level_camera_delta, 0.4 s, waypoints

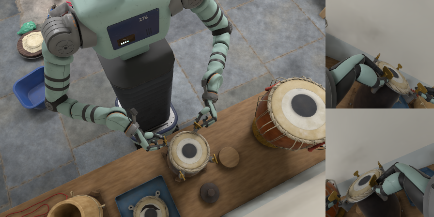R 1 849 192, 95 29 9, 10 -1 -100, 1, tips 14 29 104, 13 48 106, 6 37 54. L 139 851 256, -73 19 -66, -67 2 74, 2, tips 15 -27 105, 14 -45 106, 6 -38 53. Base. Camera 1851, 0 93 36, 100 0 0

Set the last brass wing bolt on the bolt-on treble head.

R501501500500500500499t500506498i501493498m500500501 L500503498500518500498t500486495i502514495m500500500 B500500500
